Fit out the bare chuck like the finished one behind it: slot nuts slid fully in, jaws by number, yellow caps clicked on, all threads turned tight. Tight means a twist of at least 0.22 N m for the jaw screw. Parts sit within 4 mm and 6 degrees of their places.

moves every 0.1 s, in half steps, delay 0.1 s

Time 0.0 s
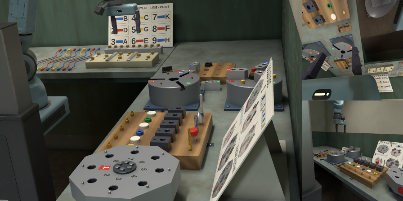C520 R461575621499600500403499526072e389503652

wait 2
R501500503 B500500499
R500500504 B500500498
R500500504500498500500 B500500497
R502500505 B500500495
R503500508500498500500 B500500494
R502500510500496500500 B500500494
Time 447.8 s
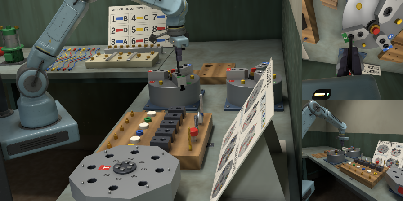C520 R514611648500600500466500594007e436537658

R495500497498392499500
R495500497500390500500
R495500497500392500500
R495498497500400500500
R496500498500416500500
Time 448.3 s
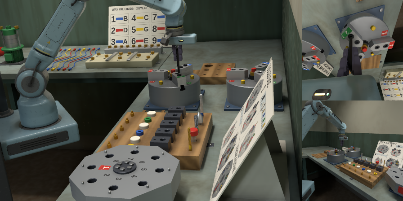C520 R512611648500600500400500507007e435534648

R499502497500442500500
R498504499500464500500
R500508500500484500500
R501510498500494500500
R501510498
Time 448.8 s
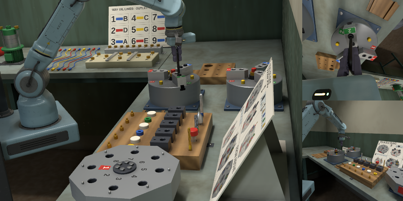C520 R512612647500600500405500468007e435534646

R500508500500502500500
R500508500500506500500
R500506500
hold
hold
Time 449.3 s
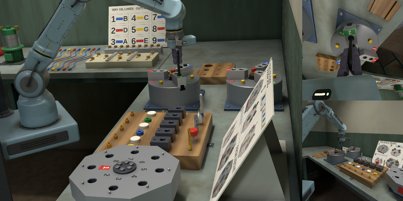C520 R512614647500600501405500470007e435535646

R501498503500522500500
R501498503500548500500
R503498504500574500500
R503498504500594500500e502504532
R505498503500606500500
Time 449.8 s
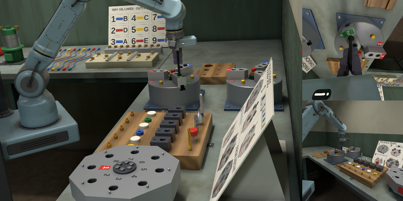C520 R513614648500600500400500502007e436535648

R504500502500608500500
R504500500500614500500
R504500500500612500500
R505500498501612503500
R504500497502612501500e508514538
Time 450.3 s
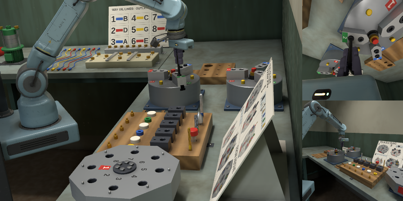C520 R514614648501600500461501592007e437537659

R502500496502612501500
R502500496499610502500
R500500496501610503500
R500500496502610501500
R497500496502612501500
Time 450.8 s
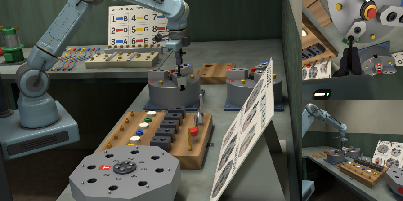C520 R515614647501600499552500586007e438540666

R497500496501610503500e509522540
R497500496502612501500
R495500497502610501500
R494500499502610501500
R494500499502610501500
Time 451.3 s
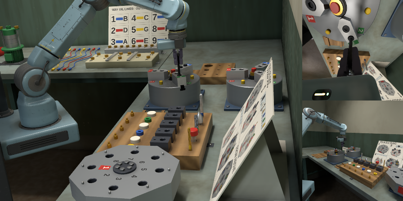C520 R514614645500600499599500485007e441548679

R495500502502610501500e513538542
R495502502502610501500
R494502504500610500500
R494502504501612498500
R496502504503612499500
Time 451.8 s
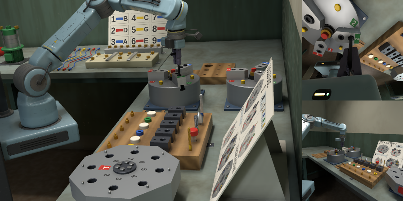C520 R513614645499600499546499411007e443556688

R497502505502612501500
R497502505502610501500e518558531
R499502506500612500500
R499502506500608500500
R501502507500602500500
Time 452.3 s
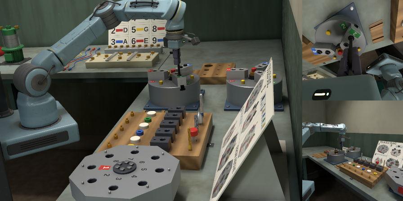C520 R512614647499600500436500423007e449573697

R502502505500582500500
R501502503500558500500e517544506
R499494502
R500486500500498500500e504504497
R498486499500474500500
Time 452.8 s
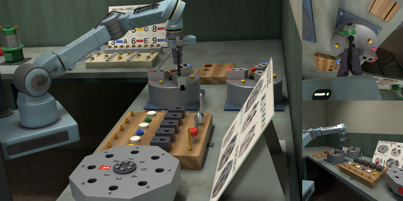C520 R512614647500600500405500468007e452581699

R499492497500452500500
R498496495500426500500
R499498493500406500500e479440485
R501500494500394500500
R500498496500390500500
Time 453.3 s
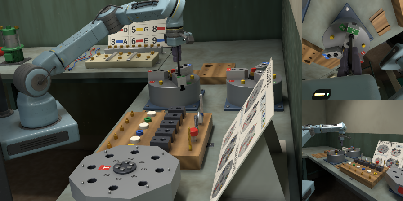C520 R512612647500600500436500423007e449572697

R502498496500388500500
R503498495500390500500
R504498496500390500500
R504498497500388500500
R504498500500390500500
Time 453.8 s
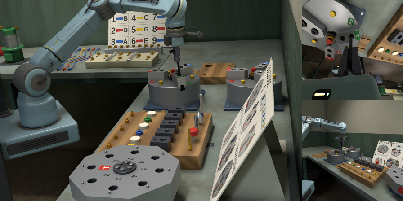C520 R513612646499600500536500407007e443557689

R505498498500388500500
R506500501500388500500e490468462
R505500503500390500500
R503500504500390500500
R503498504500388500500
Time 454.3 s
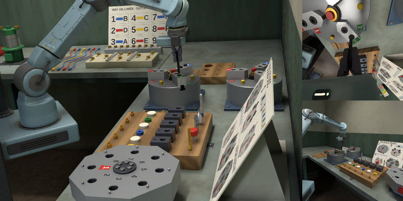C520 R514612646500600499599500485007e440546678

R503498504500390500500
R502498505498392499500
R500498504498388499500e492484471
R497500505500390500500
R497500505500390500500
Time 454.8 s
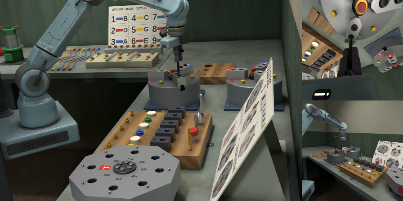C520 R515612647500600499553500585007e437539666

R498498504500390500500
R497500505500390500500
R496500503498388499500
R493498501498390499500
R493500501500388500500
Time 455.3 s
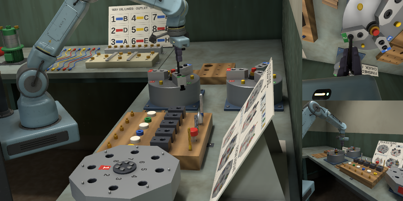C520 R514612648500600500462500592007e436537658

R496500500500390500500
R496500498500390500500
R495498497500394500500e496494478
R496498496500398500500
R496500498500416500500
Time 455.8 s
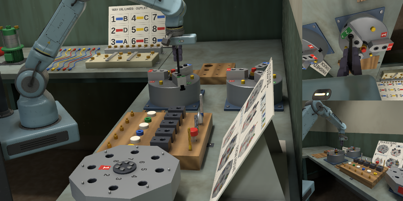C520 R513612648500600500401500513007e435535650

R499502497500442500500
R498504499500466500500
R500508500500482500500
R500510500
R500510500
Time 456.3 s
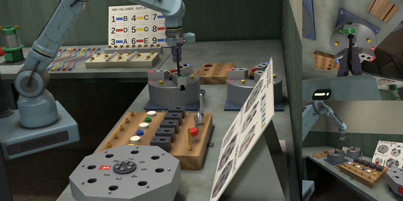C520 R512612648500600500407500463007e435534646

R500508500500504500500
R500510500500506500500
hold
hold
R501506498
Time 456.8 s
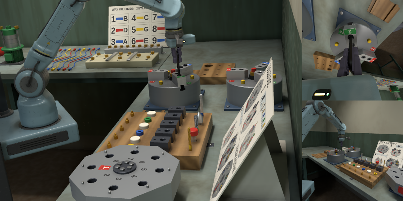C520 R512613648500600500406501465007e435534646

R503504499
R502502501500496500500
R502502501500492500500
R499500502500498500500
R497500501500504500500
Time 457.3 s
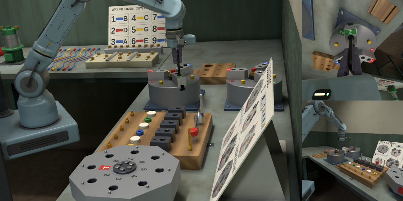C520 R512614647500600500408500462007e435535646

R497500501502510501500
R497500501502512501500
R498500499
hold
R501500498499494502500
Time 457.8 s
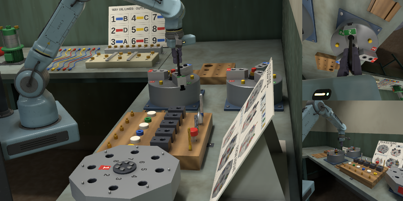C520 R512614647501600500405501468007e435534647

R503500499499488502500
R502500501500490500500
R501498503
R498498504501502498500
R498498504500508500500
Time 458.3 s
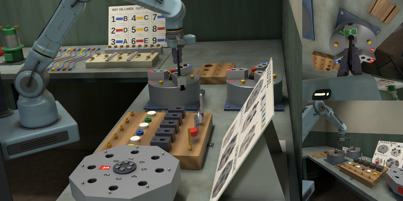C520 R512614647500600500407500462007e435535646

R496500503502510501500
R496500500502510501500
R498504499502502501500
R500506500501494503500
R500506500501494503500
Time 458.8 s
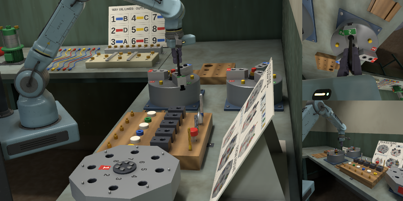C520 R512614647501600500406501467007e435534646

hold
hold
R501498503500522500500
R503498504500548500500
R503498504500574500500
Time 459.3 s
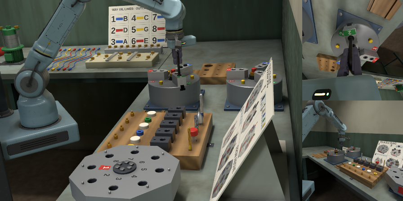C520 R512614648500600500403500477007e435535647

R505500503500596500500
R505500503500608500500
R506500501500612500500
R504500500500612500500e503508539
R504500500500612500500
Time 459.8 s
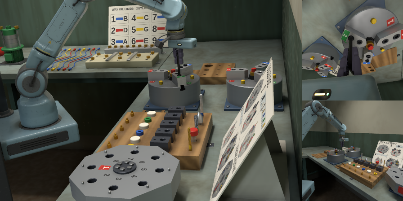C520 R514614648500600501424500565007e436536653

R505500498498612499500
R504500497499610502500
R502500496501612503500
R502500496502614501500
R500500496500614500500
